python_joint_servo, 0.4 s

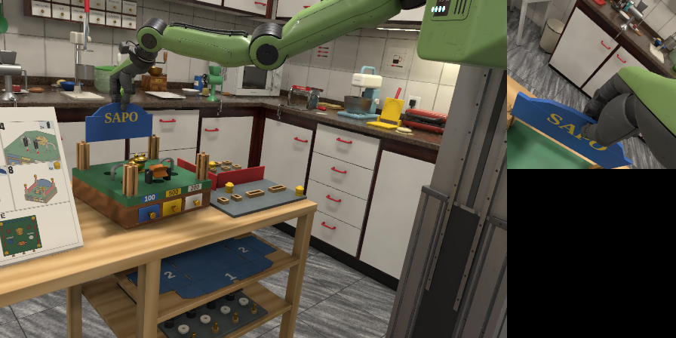R joints 45 36 43 -65 42, 598 -596 1044, 0 -2 -100, 45 -89 2, 0, tips 16 39 124, 24 54 125, 8 54 125, -10 36 63. Torso joints 871. Base. Camera 717 541 1225, -41 -87 -28, -91 39 12
arm.servo_j([0.789, 0.636, 0.758, -1.130, 0.734])
arm.gripper.move(0.000)
arm.move_thumb(0.016, 0.039, 0.124)
arm.move_index(0.024, 0.054, 0.125)
arm.move_middle(0.008, 0.054, 0.125)
arm.move_ring(-0.010, 0.036, 0.063)
torso.move(0.871)
base.move(0.000, 0.000, 0.000)

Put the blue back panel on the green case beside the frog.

arm.servo_j([0.784, 0.634, 0.753, -1.121, 0.737])
arm.move_thumb(0.018, 0.062, 0.114)
arm.move_index(0.021, 0.043, 0.121)
arm.move_middle(0.006, 0.043, 0.119)
